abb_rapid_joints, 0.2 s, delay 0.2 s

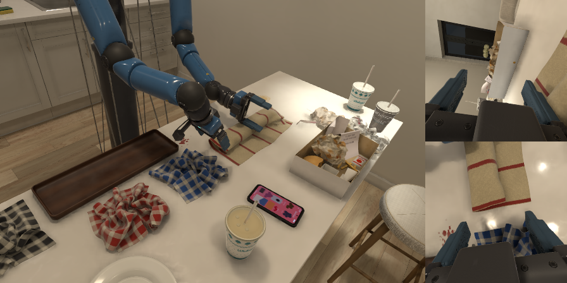R joints -1 29 69 30 -96 -84, 607 -91 1011, 1 50 -87, 100 -1 0, 94. L joints -19 5 75 -97 -26 11, 651 123 1021, 99 13 -11, -11 -1 -99, 93. Torso joints 832. Base. Camera 1044 -642 1560, -49 61 -63, 73 68 9
T_ROB_R: MoveAbsJ [-1.5,28.7,69.4,30.0,-96.1,-84.3], vmax, fine, tool0;
T_ROB_R: g_MoveTo 94.0;
T_ROB_L: MoveAbsJ [-19.0,4.6,75.1,-97.0,-26.2,10.8], vmax, fine, tool0;
T_ROB_L: g_MoveTo 93.5;
Set_torso [832.1];
Set_base [0.0,0.0,0.0];

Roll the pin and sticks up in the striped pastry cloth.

T_ROB_R: MoveAbsJ [-1.5,28.8,69.2,30.0,-96.0,-84.4], vmax, fine, tool0;
T_ROB_L: MoveAbsJ [-18.6,5.6,73.7,-98.2,-26.0,12.1], vmax, fine, tool0;
T_ROB_L: g_MoveTo 94.0;
